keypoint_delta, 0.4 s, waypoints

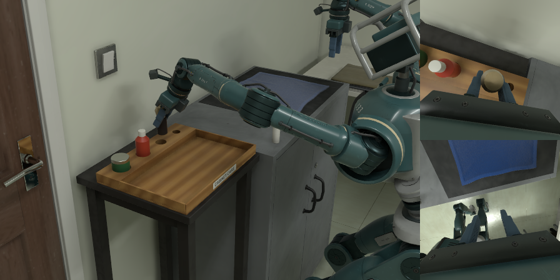R 444 548 1779, 0 100 0, 52 0 85, 46. L -152 667 1452, -44 87 21, 43 0 90, 32. Base. Camera 767, 0 45 89, 100 0 0

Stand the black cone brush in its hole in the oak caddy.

R500500500500500501500500501 L495509490495500490504500507 B500500500
